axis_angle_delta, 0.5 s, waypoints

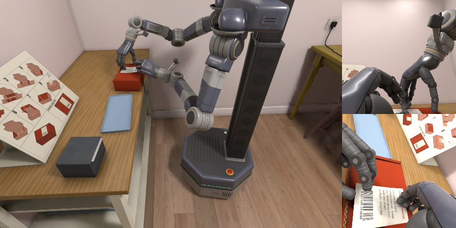R 588 -65 845, -3 -5 -100, 49 87 -5, 63, tips 15 8 124, 21 86 125, 4 86 125, -13 86 121, -27 89 109. L 507 -20 862, 78 -53 -34, -55 -31 -77, 18, tips 15 -30 124, 24 -63 126, 7 -63 126, -10 -41 66, -21 -39 59. Base. Camera 177 931 1310, 13 -77 -63, -99 -15 -2

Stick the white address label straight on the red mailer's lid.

right position: -0.1 -0.1 -0.3; rotation: -0.73 0.68 -0.02 0.7; gripper: 6.4; thumb: 0.0 0.0 0.0; index: 0.0 0.1 0.0; middle: -0.1 0.0 0.1; ring: 0.0 0.0 0.0; little: 0.0 0.1 0.0
left position: -3.4 2.7 1.4; rotation: 0.55 0.63 -0.54 0.1; thumb: 0.0 0.0 0.0; index: 0.0 0.0 0.0; middle: 0.0 0.0 0.0; ring: 0.0 0.0 0.0; little: 0.0 0.0 0.0
base: 0.0 0.0 0.0
